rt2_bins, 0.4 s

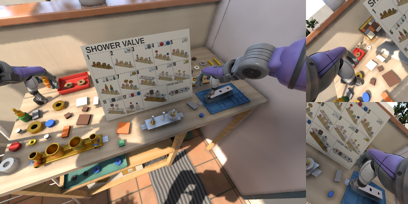R 552 -218 96, -1 0 -100, 93 36 -1, 50, tips 15 14 124, 24 79 126, 6 79 125, -10 40 66. L 490 379 143, 0 0 -100, -100 -1 0, 52, tips 15 -13 124, 23 -80 125, 6 -80 126, -10 -40 66. Base. Head 0 52. Camera 173 0 487, 62 0 -78, 0 -100 0

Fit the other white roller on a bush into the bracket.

0 191 111 127 127 128 121 121 128 128 128 128 128 128 128 128 128 128 128 128 128 128 128 128 128 128 116 128 128 128 128 128 128 128 128 128 128 128 128 128 128 128 128 128
